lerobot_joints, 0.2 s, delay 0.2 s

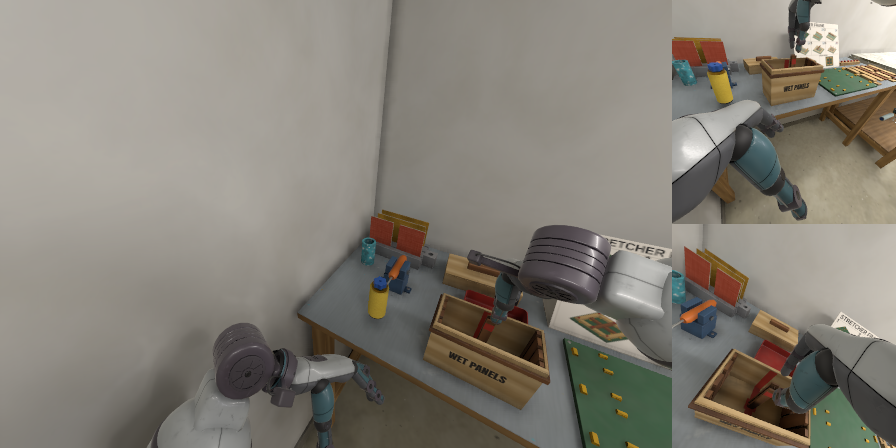R joints 74 70 -58 135 44 -98 88, 567 -327 211, 3 0 -100, 85 -53 2, 13, tips 21 34 154, 23 83 156, 9 54 94. L joints 17 14 -15 139 52 -99 19, 375 -11 98, -40 -41 -82, -78 62 7, 119, tips 21 14 152, 30 -130 154, 6 -130 154. Torso joints 526. Base. Camera 170 6 645, 86 6 -51, 7 -100 0
{"right_j1.pos": 74.1, "right_j2.pos": 69.8, "right_j3.pos": -58.4, "right_j4.pos": 134.8, "right_j5.pos": 44.5, "right_j6.pos": -98.5, "right_j7.pos": 88.2, "right_grip.pos": 11, "right_thumb_x.pos": 21.5, "right_thumb_y.pos": 34.5, "right_thumb_z.pos": 153.6, "right_index_x.pos": 22.9, "right_index_y.pos": 82.6, "right_index_z.pos": 155.9, "right_middle_x.pos": 8.8, "right_middle_y.pos": 54.2, "right_middle_z.pos": 93.8, "left_j1.pos": 16.8, "left_j2.pos": 13.7, "left_j3.pos": -14.6, "left_j4.pos": 138.9, "left_j5.pos": 52.2, "left_j6.pos": -99.0, "left_j7.pos": 19.2, "left_grip.pos": 100, "left_thumb_x.pos": 21.4, "left_thumb_y.pos": 13.5, "left_thumb_z.pos": 151.9, "left_index_x.pos": 29.9, "left_index_y.pos": -129.6, "left_index_z.pos": 153.6, "left_middle_x.pos": 5.8, "left_middle_y.pos": -130.1, "left_middle_z.pos": 154.5, "t1.pos": 525.8, "forward.pos": 0.0, "left.pos": 0.0, "turn_left.pos": 0.0}

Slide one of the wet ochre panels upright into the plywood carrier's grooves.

{"right_j1.pos": 74.1, "right_j2.pos": 69.8, "right_j3.pos": -58.4, "right_j4.pos": 134.8, "right_j5.pos": 44.5, "right_j6.pos": -98.4, "right_j7.pos": 88.2, "right_grip.pos": 100, "right_thumb_x.pos": 21.7, "right_thumb_y.pos": -13.3, "right_thumb_z.pos": 151.8, "right_index_x.pos": 29.5, "right_index_y.pos": 129.5, "right_index_z.pos": 153.3, "right_middle_x.pos": 5.9, "right_middle_y.pos": 127.6, "right_middle_z.pos": 154.7, "left_j1.pos": 16.8, "left_j2.pos": 13.7, "left_j3.pos": -14.6, "left_j4.pos": 138.9, "left_j5.pos": 52.2, "left_j6.pos": -99.0, "left_j7.pos": 19.2, "left_grip.pos": 100, "left_thumb_x.pos": 21.4, "left_thumb_y.pos": 13.5, "left_thumb_z.pos": 151.9, "left_index_x.pos": 29.9, "left_index_y.pos": -129.6, "left_index_z.pos": 153.6, "left_middle_x.pos": 5.8, "left_middle_y.pos": -130.1, "left_middle_z.pos": 154.5, "t1.pos": 525.8, "forward.pos": -0.1, "left.pos": 0.0, "turn_left.pos": 0.0}
